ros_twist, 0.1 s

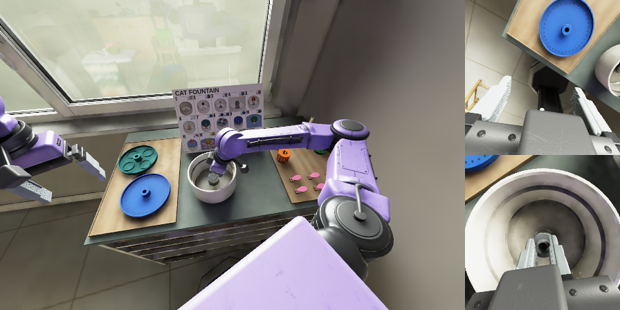R 449 -160 74, 24 27 -93, 73 -69 -1, 22. L 453 167 297, 0 0 -100, 0 -100 0, 94. Base. Head -32 50. Camera 115 -41 606, 54 -34 -77, -54 -84 0

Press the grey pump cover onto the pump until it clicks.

right_twist: {linear: {x: 0.003, y: -0.003, z: -0.005}, angular: {x: 0.00, y: 0.00, z: 0.00}}
right_gripper: {position: 0.000}
left_twist: {linear: {x: 0.000, y: 0.000, z: 0.000}, angular: {x: 0.00, y: 0.00, z: 0.00}}
left_gripper: {position: 0.094}
cmd_vel: {linear: {x: 0.000, y: 0.000}, angular: {z: 0.00}}
head: {pan: 0.00, tilt: 0.00}
